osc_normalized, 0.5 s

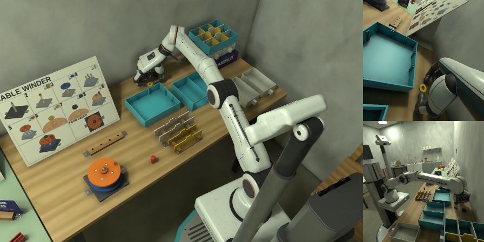R 805 102 778, 0 -1 -100, 18 98 -1, 21, tips 24 37 155, 24 96 156, 9 62 106, -14 57 94, -30 55 85. Base. Camera -264 582 1913, 54 -35 -77, -47 -88 7

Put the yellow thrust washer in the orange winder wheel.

[-0.001, -0.003, 0.013, 0.000, 0.000, 0.000, 0.80, -0.001, 0.030, -0.002, -0.002, -0.033, -0.003, 0.000, 0.000, 0.000, 0.000, 0.000, 0.000, 0.000, 0.000, 0.000, 0.000, 0.000, 0.000]
